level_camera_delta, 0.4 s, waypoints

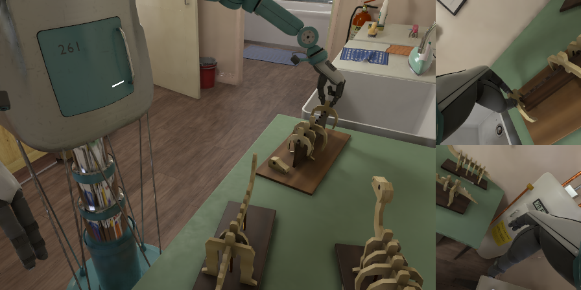R -279 348 326, 0 100 0, 76 0 -65, 96, tips 15 -12 123, 21 106 124, 4 106 125. L 364 476 1019, 0 100 0, -83 0 56, 2, tips 15 -35 124, 16 -60 125, 6 -44 71. Base. Camera 1446, 0 53 85, 100 0 0

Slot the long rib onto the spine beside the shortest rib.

R500500500 L497444494500499500498t501487496i502513495m500500496
